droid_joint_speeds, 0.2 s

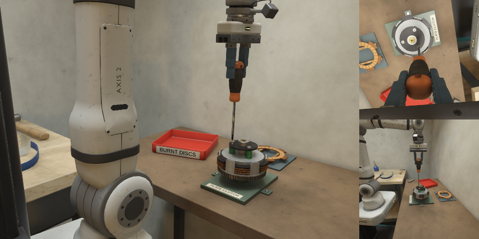R joints -8 -4 99 1 85 98, 434 57 297, 0 2 -100, -100 0 0, 31. Torso joints 392. Camera -158 -445 384, 61 75 -26, 78 -63 2

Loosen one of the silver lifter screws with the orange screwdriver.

[-0.01, 0.00, 0.08, 0.00, -0.08, 0.60, 1.00, 0.000]
